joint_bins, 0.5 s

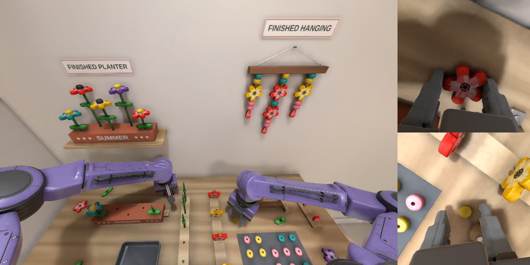R joints 64 78 100 140 -69 -97 -33, 314 -216 45, -8 11 -99, 83 56 0, 39. L joints 105 18 56 96 -66 -68 95, 501 48 18, 13 0 -99, 4 -100 0, 50. Torso joints 713. Base. Camera 135 -20 642, 78 -18 -61, -22 -97 0

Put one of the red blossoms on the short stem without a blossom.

128 128 128 128 128 128 128 106 159 157 139 182 119 120 112 110 128 128 128 128
